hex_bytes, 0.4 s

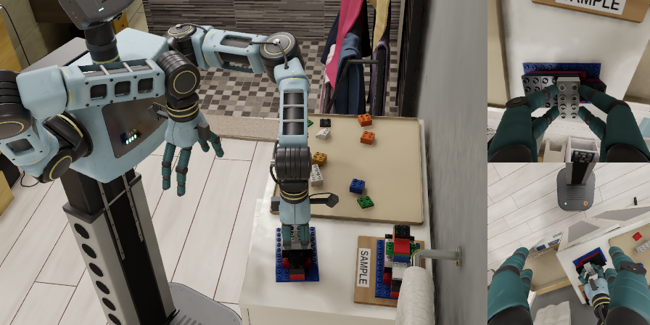R -167 778 918, 0 100 0, 55 0 83, 112, tips 19 -66 131, 19 66 131, -19 66 131, -19 -66 131. L 33 988 903, -1 100 1, -4 1 -100, 24, tips 18 20 130, 19 -21 131, -19 -20 130, -19 20 130. Base. Camera 1062, -5 64 76, 100 8 0

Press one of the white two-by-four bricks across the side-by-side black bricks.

8008008008008008000008008008008008008008008008008008008007F080781D7E87F381DEA1800800800800800800800800800800800800800800800
